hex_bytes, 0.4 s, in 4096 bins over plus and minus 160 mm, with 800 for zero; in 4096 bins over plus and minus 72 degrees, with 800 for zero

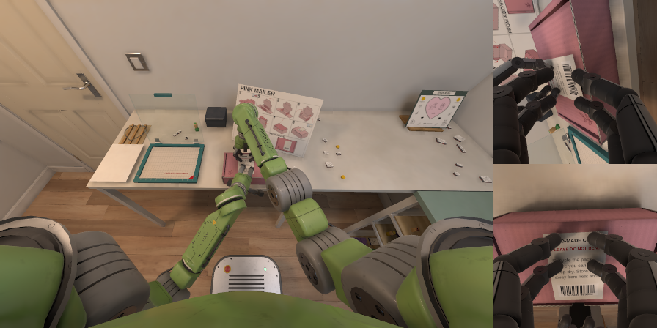R -3 636 480, 0 100 1, 100 0 -2, 28, tips 18 -22 147, 18 22 147, -18 22 147, -18 -23 147. L -3 623 365, 17 64 75, -27 76 -59, 19, tips 18 3 146, 18 -31 147, -18 -31 147, -18 7 146. Base. Head 0 56. Camera 723, 0 82 57, 100 0 0

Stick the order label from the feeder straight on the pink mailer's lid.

8027FF7E3800800800C1B8008008008008008008008008008008127FA6EE86C6D07EC8007EDB677FF93D80B80082780080081580280091C80B800800800800800
